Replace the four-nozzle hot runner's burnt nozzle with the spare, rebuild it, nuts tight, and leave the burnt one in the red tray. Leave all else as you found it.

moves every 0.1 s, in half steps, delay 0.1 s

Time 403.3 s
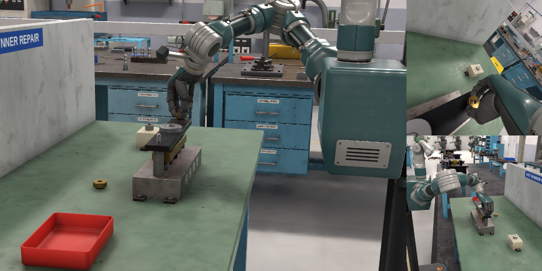C514 R488578619501600499437501578022t517529624i521566625m504567625r487563622l473565609e561518659

R503498499500388504500
R503498502498388503500
R502498501501390503500
R501498503498396503500
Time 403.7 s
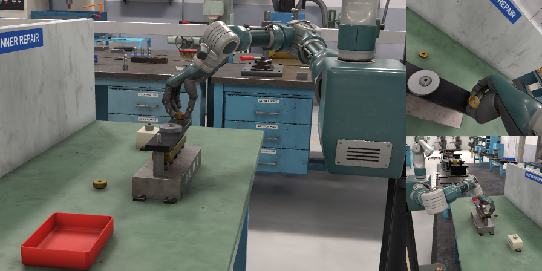C514 R489578619502600500401502513022t517529624i521566625m504568625r487563622l473565609e577535667

R501498503498400503500
R498496503498402503500
R497496505498404503500
R495494504498418503500
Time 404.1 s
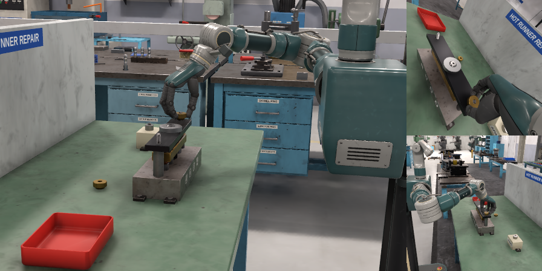C514 R489578619501600501415501447022t517529624i521566625m504567625r487563622l473565609e581540668

R494490501498450503500t497518494i499491498
R494478501
R496462500
R496452500
